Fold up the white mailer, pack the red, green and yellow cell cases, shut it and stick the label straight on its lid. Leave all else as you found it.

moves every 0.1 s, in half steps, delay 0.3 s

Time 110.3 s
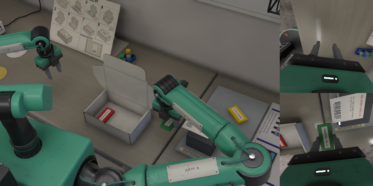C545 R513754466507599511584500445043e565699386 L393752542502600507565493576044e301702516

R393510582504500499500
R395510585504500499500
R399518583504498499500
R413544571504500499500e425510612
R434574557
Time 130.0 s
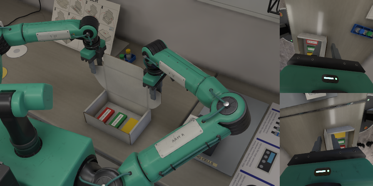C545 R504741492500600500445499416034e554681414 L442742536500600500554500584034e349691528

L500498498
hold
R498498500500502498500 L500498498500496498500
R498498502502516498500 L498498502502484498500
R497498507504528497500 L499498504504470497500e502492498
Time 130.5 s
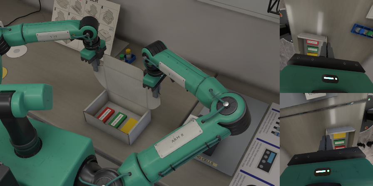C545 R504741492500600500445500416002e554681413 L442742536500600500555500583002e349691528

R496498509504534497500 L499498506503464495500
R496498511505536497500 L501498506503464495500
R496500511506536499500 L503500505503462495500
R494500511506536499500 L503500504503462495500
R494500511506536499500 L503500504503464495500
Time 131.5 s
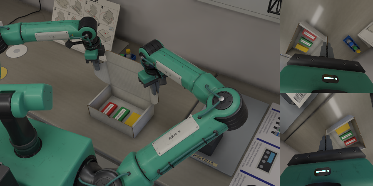C545 R504742497503600505411505454002e551677416 L443742539503600505506494600002e348689528

R493502516506536501500 L511502504503464493500
R494502518506536501500 L511502506503464493500
R492502520506536501500 L511502506503462493500
R492502520508536500500e483486518 L511502506503462493500
R492502520508534500500 L512502508502464491500
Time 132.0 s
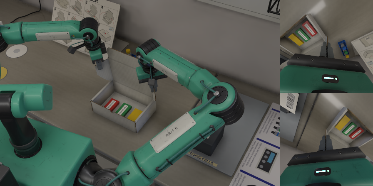C545 R502742501505599509401507485002e548675419 L445743541506599509472493596002e349687527

R492502522508534500500 L514502507502464491500
R495502524507534503500 L514502509500464492500
R495502524507534503500 L516502509500464492500
R495502524509536502500 L516502509502464491500
R495502524509536502500 L516502509502464491500
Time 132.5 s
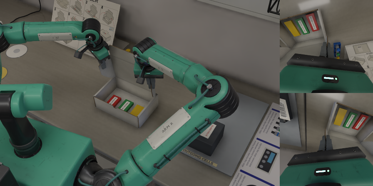C545 R501743507508599513402506519002e545672423 L448743543508599513441494580002e351686527

R495502526509534502500 L517502511502464491500e518496498
R495502526511532502500 L515504513504466489500e514494497
R495510515519520494500 L508510509513478485500
R495518505528506486500e491484496 L498518502525492482500
R496522499531500481500 L491522498531498481500
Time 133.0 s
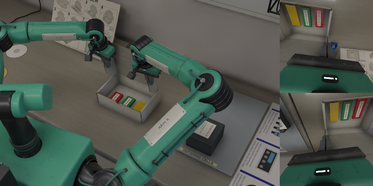C545 R500744514510598516413501549002e541670427 L453744545510598516417499556002e355685526

R496526499530498479500 L492526500533500481500
R498528502532498479500e502508508 L495528503533500481500
R498528502533498481500e511526514 L496528503533500481500
R497530495531498481500e512530516 L493528497533500481500
R493530487531498481500e511538522 L492530489533502481500
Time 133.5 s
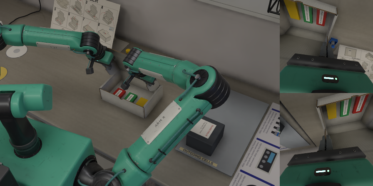C545 R498749516524590538417498556002e538666427 L453749547523590538413502549002e349684526

R493532485531498481500e516550525 L489530486533502481500
R493530487529498482500 L491528488529500482500
R496518491518500490500 L496518493518500488500
hold
hold
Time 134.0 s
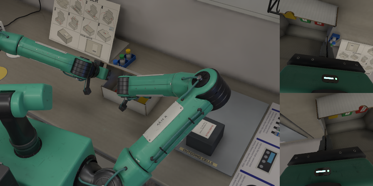C545 R497757515538569562416498554002e541675432 L452757545538569562414502551002e345689527

R500498498
hold
hold
L498498498500500500516
hold
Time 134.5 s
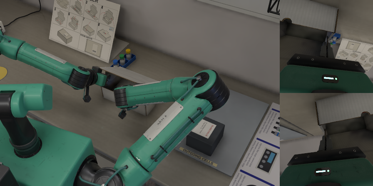C545 R497759514541562567416498554002e541678434 L451760545541562567414502551002e345693529

hold
hold
L490484484e493486495
L470456455502502500500e475466487
L449446451496504499504
L435460473485506495500
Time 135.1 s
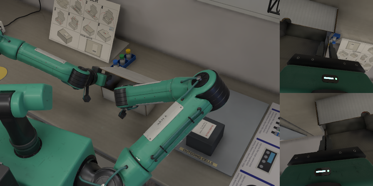C545 R497759514541562567416498554002e541678434 L451760545541562567414502551018e344693528

L433480502469506490504
L443490520454508485500e377524471
L458490523445510481500e393522467
L471482518443510479500
L482478510444510479503
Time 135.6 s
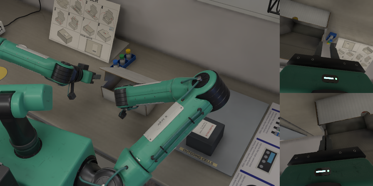C545 R497759514541562567416498554002e541678434 L438751538546567558416511553026e325689523

L493478504444510479500
L498478500443510479500
L502474498443510479500
L503474495443510479503
L507474494443510479500
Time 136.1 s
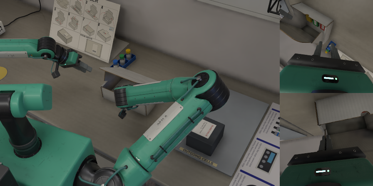C545 R497759514541562567416498554002e541678434 L431747542564576515427552544029e305696517

L511478494443510479500
L513482493443510479500
L514486491443510479500
L518488490444510479500
L525492491444510479500
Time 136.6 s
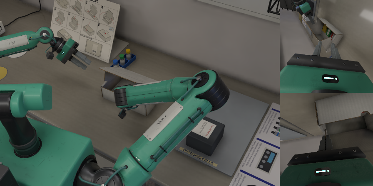C545 R497759514541562567416498554002e541678434 L432740542577558472443581513032e305710520

L527496492443510479500
L527500490443510479500
L527500490443510479500
L532498485455506483500
L537496474
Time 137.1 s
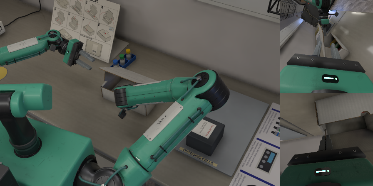C545 R497759514541562567416498554002e541678434 L437738541580519444459587472032e313725524

L540494465495500497500e526504509
L541492463
L533494471500500500468
R500498498502500500500
hold
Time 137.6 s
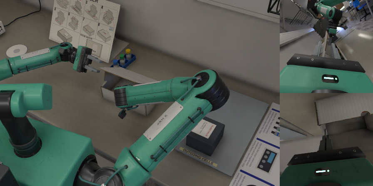C545 R497759514541562567416498553002e541678434 L446738536578491438468579448032e321736526

hold
L500498498
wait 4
L501496496
hold
hold
L502498498
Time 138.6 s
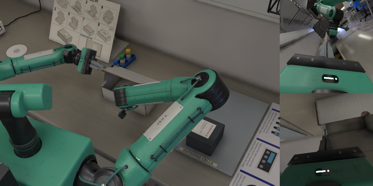C545 R497759514541562567416498554002e541678434 L450738533578491438467579447002e324736527

R500500498
R500500498500500500516
hold
hold
hold
R496492493
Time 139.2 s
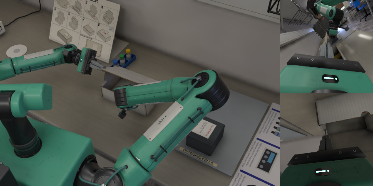C545 R497759514541562567416498554012e541678434 L451738533578491438467579448002e324736527

R483470469
R475448442e496464472
R501454426500502498503
R540472426500502498505
R574488444500500500500e575542398
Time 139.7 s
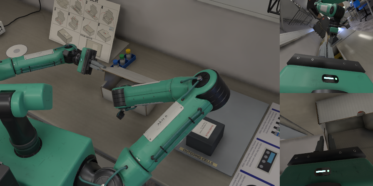C545 R495756510541562567416498554018e541676433 L451738533578491438468579447002e323736527

R589496467498500502508e580568393
R585502507487500507500
R573500544478500513507
R560498569474498514500
R549500578472498514513e488492529
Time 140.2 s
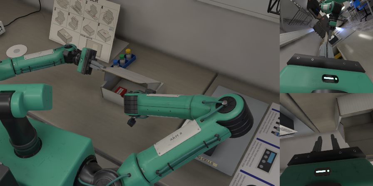C545 R509751497541563566416499554031e554680411 L451738532578491438468579448002e324736527

R534504585474500514500e477490558
R517504590480500512515e471496576
R501508594482500512500e465502587
R489510594484500512515e459508595
R477512593486500509500
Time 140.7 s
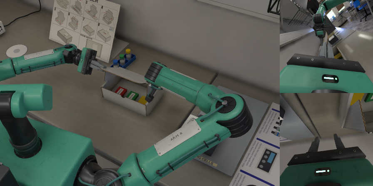C545 R523752517531582548415500553061e554681412 L451738532578491438467579448002e324736527

R465512587487500507506
R443514571493500504500
R422514555498500502506
R409514546e439506570
R407514544500498500507
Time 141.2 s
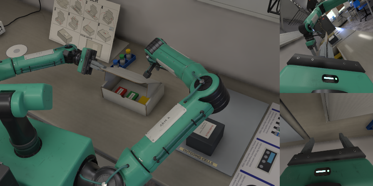C545 R518755542523591536415500553087e543683436 L451738532578491438468579448002e324736527

R409514542
R416520538502500500500
R450538525
R484558512 L500500498504500499500
R505558503 L499504494515500493500
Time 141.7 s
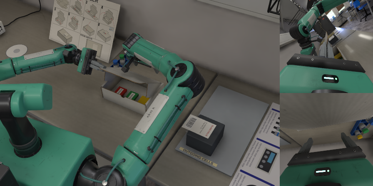C545 R494759555522591535415500553100e527685454 L451738533578491438468579448002e324736527

R506544501 L498508492525500484500
R502522500 L496510491531498481500
L496508493532498479500
L499508494534500478500
L499508496534500477500
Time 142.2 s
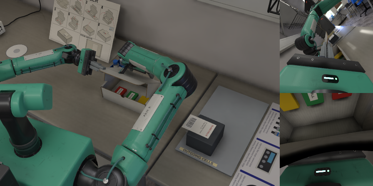C545 R490772558522591536415500553100e522692461 L450739532577493437473587458002e323737527

L499510496534500477500
L499510496534498477500
L502510498534498478500
L502510500534498478500
L502510500532498477500e504508499
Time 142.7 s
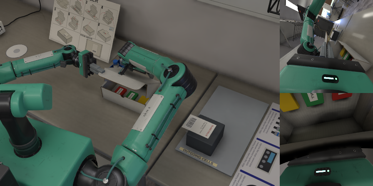C545 R490772558522591535415500553100e522693461 L449743531576498436491599486002e323740526

L502510500532498477500e504508499
L502510502534498478500
L505510503534498478500
L505510503532500479500
L505510503532498477500
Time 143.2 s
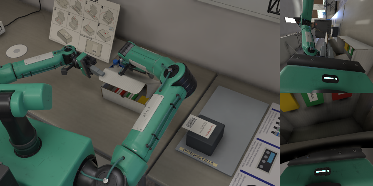C545 R490772558522591535415500553100e522693461 L449746531577503436510598516002e323743526

L505510505532498477500
R501500496 L505508505532498477500
L506508507532498479500
L508508507532498479500
L508506507532498477500
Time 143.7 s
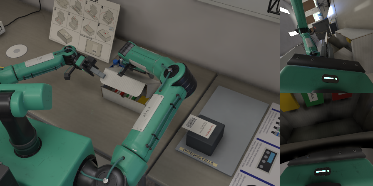C545 R490772558522591535415500553100e522693461 L450749532577508437528585545002e324746525

L508506507532498477500
L508506509532498477500
L508504509528498480500
L505502505518498488500
L504500501507498494500
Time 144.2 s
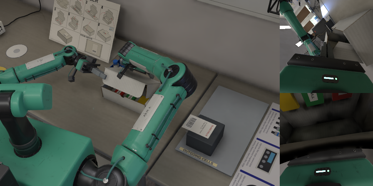C545 R491772558522591535415500553100e522693461 L451752534579512440542561567002e325750524

L502498500
hold
L502498498496500501500
L497494495478502513500e503488505
L494490491464502522512
L497492495473502518500
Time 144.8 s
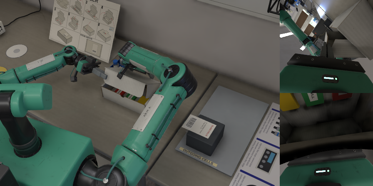C545 R491772558522591535415500553100e522693461 L452753535580513441546550574002e325752524

L500496498
hold
L499498496500500500510
L496492491
L493486485500498500528
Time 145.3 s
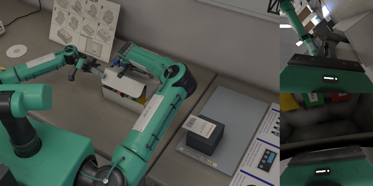C545 R490772558522591535415500553100e522693461 L451751534578511438541567562015e326749525

L490480482
L485482487
L462484514
L440484535502498500470
L444476518511486502500
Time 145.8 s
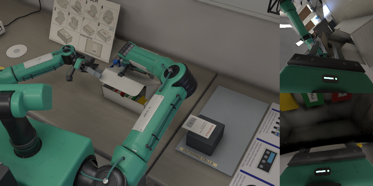C545 R491772558522591536416499554100e522693461 L449749531578510439540566563052e323748524

L466464483521474504460
L486460464525470503475
L508466461521472504500
L539480463513484501500
L566490464e542490524
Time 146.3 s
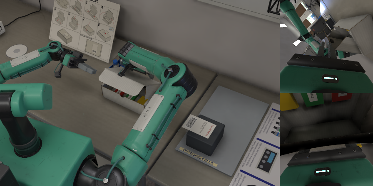C545 R490772558522591536415500553100e522693461 L438743534584516448533562572004e309743520

L577510465e557498529
L571526469e554512523
L546540484e539526512
L524548505500498500500e523528503
L517546523
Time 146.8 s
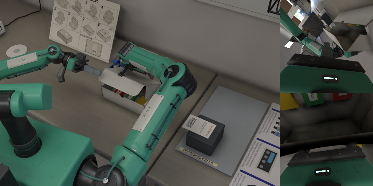C545 R491772558522591536415500553100e522693461 L449739525589522461522554581000e311737522

L521540532
L523530534
R502502498 L520522528
R502514500500502500500 L511524514
R506526501 L500530502
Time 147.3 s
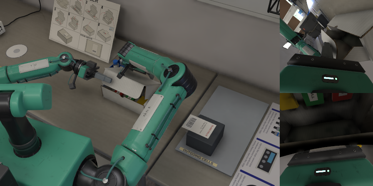C545 R490772558522591536415500553100e522693461 L457751527590522461522554581000e319744524

R507532503 L497532496
R509540504497500496500 L497532496
R505534503 L494530493
R502528500 L491524488
R502524500 L491510486
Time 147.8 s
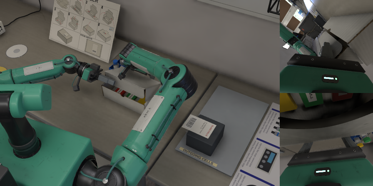C545 R492774559521591537416498555100e522695462 L459758529590521461522554581000e321748523

R502522498 L487498484
R502520498 L466486474
L447478462
L459482472
R499512496 L485492489
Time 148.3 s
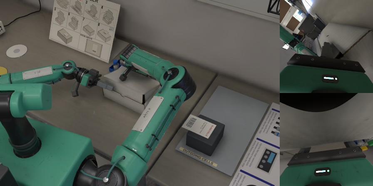C545 R493778560521591535417498555100e522698463 L457763526590522461522554581000e318751522

hold
hold
hold
hold
L507482503512506510500
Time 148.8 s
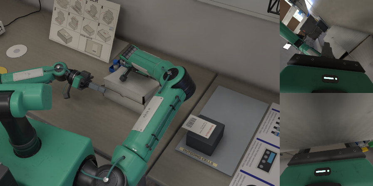C545 R493779560521591535417499555100e522698463 L449760521590522462522554581000e310748519

L514466509526512519500
L521462512533516522500
L524470515533516522500
L528476519533514522500
L532482524531512522500e563436528
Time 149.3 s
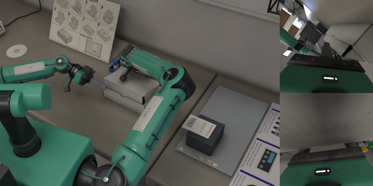C545 R493779560522591535416499555100e522698463 L451755523585534460522546586000e313742522

Re491500506 L541498530522510516500e569456524
L548512533514506509500e569484518
L530530518507502505500
R499504496 L506540499
R498476488501502496500 L494544491
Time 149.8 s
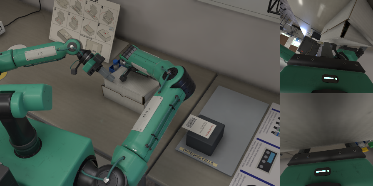C545 R493779560522591535416499555100e521698463 L460752530572558462527528592000e328726530

R495440477501504496500 L494544491
R491406467 L496532493
R490404461502498500500 L499522494
R503424465494486499500 L501518496
R518450470485474499500 L502524498
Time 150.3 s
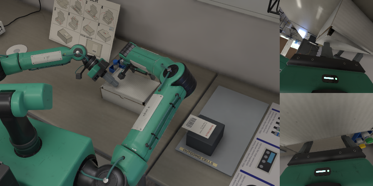C545 R492772557524591534417500556100e522693462 L462762530572559463527526593000e332730530

R529468471482470500500 L500526500
R533472473482468500500
R537472470479466498500
R537472470479466498500
R535472470482466500500
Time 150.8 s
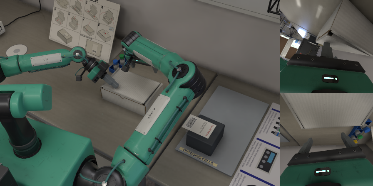C545 R495755548518594530408505540100e528684453 L462763530573558463527525593000e331732530

R533474473484470499500
R521482483490482500500
hold
R500500500498498500500
hold
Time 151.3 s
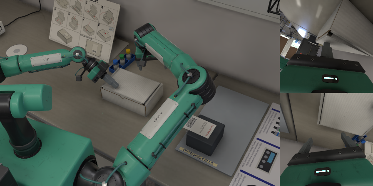C545 R504748541512598518401510510100e535684447 L462763530573557463527525593000e331732530

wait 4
R502500500
hold
hold
hold
R518504470508480507480e540506457 L498510490501498506500
R534508440515460515460e581520411 L495496487499496506500
R545508421518452519500 L498482482501494506500
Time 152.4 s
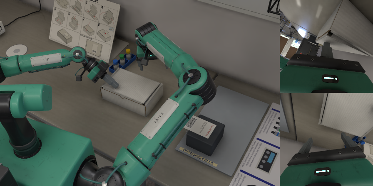C545 R504748541511598517401510508100e535684446 L462763530573557463527525593000e331732530

R537510423518450519472 L499470484501494504500
R520520428516450519500 L496476491
R502532434516450519481
R485544438516450519500
R475550440516450519483
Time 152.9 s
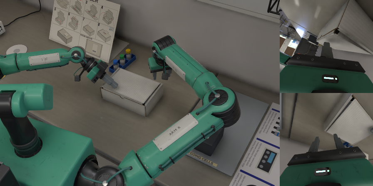C545 R512750527492595530403500476041e553691425 L461760528573559466523526594000e330728530

R470552443518450519500
R468556447516454519495e518556457
R468568464511468512500
R470574482505484505500
R478550492
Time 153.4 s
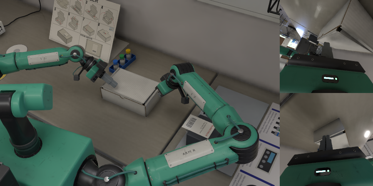C545 R509762510461586533425492434001e564708405 L461759528573560466522526594000e329728530

hold
hold
hold
hold
hold
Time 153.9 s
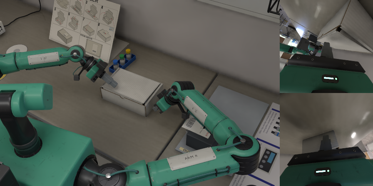C545 R503776505451582531437491423000e565716403 L461759528573560466522526594000e329728530

hold
L498498500
hold
L498500498
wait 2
L468500521509506506500
L438502544517514513500
